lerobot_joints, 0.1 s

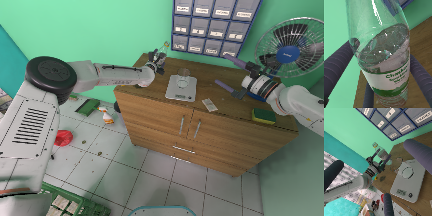R joints 155 93 21 126 -16 0 106, 639 -280 249, 82 57 -3, 57 -82 -6, 116. L joints 102 12 48 68 -13 41 94, 939 19 117, 96 -23 -16, -28 -86 -44, 88. Torso joints 629. Camera 134 -3 584, 65 -1 -76, -1 -100 0
{"right_j1.pos": 155.3, "right_j2.pos": 92.6, "right_j3.pos": 21.3, "right_j4.pos": 125.6, "right_j5.pos": -16.3, "right_j6.pos": 0.0, "right_j7.pos": 105.6, "right_grip.pos": 100, "left_j1.pos": 101.8, "left_j2.pos": 12.2, "left_j3.pos": 48.3, "left_j4.pos": 68.4, "left_j5.pos": -12.7, "left_j6.pos": 41.2, "left_j7.pos": 94.3, "left_grip.pos": 76, "t1.pos": 629.3}

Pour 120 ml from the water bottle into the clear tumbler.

{"right_j1.pos": 154.7, "right_j2.pos": 92.6, "right_j3.pos": 21.9, "right_j4.pos": 125.6, "right_j5.pos": -16.3, "right_j6.pos": 0.0, "right_j7.pos": 105.6, "right_grip.pos": 100, "left_j1.pos": 105.4, "left_j2.pos": 10.5, "left_j3.pos": 43.6, "left_j4.pos": 73.1, "left_j5.pos": -11.8, "left_j6.pos": 47.0, "left_j7.pos": 87.2, "left_grip.pos": 76, "t1.pos": 629.4}
